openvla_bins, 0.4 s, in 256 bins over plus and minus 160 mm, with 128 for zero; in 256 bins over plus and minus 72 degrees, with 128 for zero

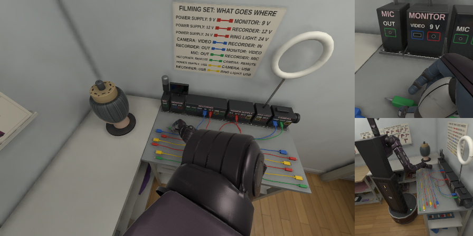R -27 55 816, -61 30 73, 31 -77 56, 11, tips 13 23 105, 13 56 106, 6 37 62, -8 34 55, -18 33 50. Base. Head -59 52. Camera 698, 0 -61 -79

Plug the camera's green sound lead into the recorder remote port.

128 132 133 128 128 128 0 128 135 128 129 119 128 128 128 128 128 128 128 128 128 128 128 128 128 128 128
